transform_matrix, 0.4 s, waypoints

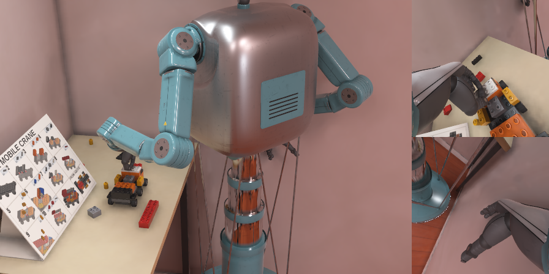R 93 -275 -12, -28 -30 -91, 87 33 -38, 96, tips 15 -12 123, 21 106 124, 4 106 125. L 228 327 75, 0 0 -100, -70 72 0, 0, tips 18 -38 105, 19 -56 107, 6 -43 74. Base. Camera -1194 1030 982, 72 -52 -45, -59 -81 -1
right matrix: -0.413 0.867 -0.280 0.093 0.894 0.329 -0.304 -0.275 -0.171 -0.376 -0.911 -0.012; gripper: 0.096; thumb: 0.015 -0.012 0.123; index: 0.021 0.106 0.124; middle: 0.004 0.106 0.125
left matrix: -0.717 -0.697 0.002 0.228 -0.697 0.717 -0.005 0.327 0.002 -0.005 -1.000 0.075; gripper: 0.000; thumb: 0.018 -0.038 0.105; index: 0.019 -0.056 0.107; middle: 0.006 -0.043 0.074
base: 0.000 0.000 0.000

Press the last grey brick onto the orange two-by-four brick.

right matrix: -0.413 0.867 -0.280 0.093 0.894 0.329 -0.304 -0.275 -0.171 -0.376 -0.911 -0.011
left matrix: -0.717 -0.697 0.002 0.228 -0.697 0.717 -0.005 0.348 0.002 -0.005 -1.000 0.107; thumb: 0.018 -0.037 0.107; index: 0.018 -0.058 0.108
